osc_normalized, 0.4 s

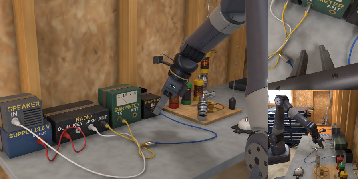R 443 -246 943, 44 13 -89, 30 -95 1, 28. Camera 42 581 1256, 49 -83 -26, -86 -51 0

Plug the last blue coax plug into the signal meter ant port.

[-0.143, 0.443, -0.100, 0.009, -0.007, 0.746, 0.50]
